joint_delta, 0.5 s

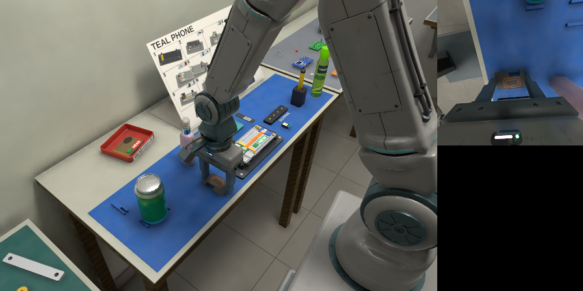R joints 0 24 -5 132 5 23 -93, 424 -26 756, 0 0 -100, 99 -11 0, 64. Torso joints 404. Base. Camera 120 431 1359, 41 -62 -67, -84 -55 0

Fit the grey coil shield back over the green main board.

R568431488478484590433490 B500500500
